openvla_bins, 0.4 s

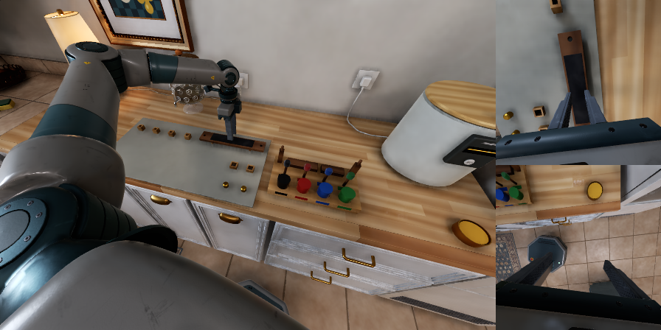R 526 190 201, 0 64 77, 87 38 -32, 128. L -70 -136 799, 0 65 76, 26 -74 62, 32. Base. Head 30 50. Camera 1503, 0 -64 -77

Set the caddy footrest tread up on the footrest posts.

128 128 128 128 128 128 255 129 128 129 128 128 128 63 128 128 128 128 128
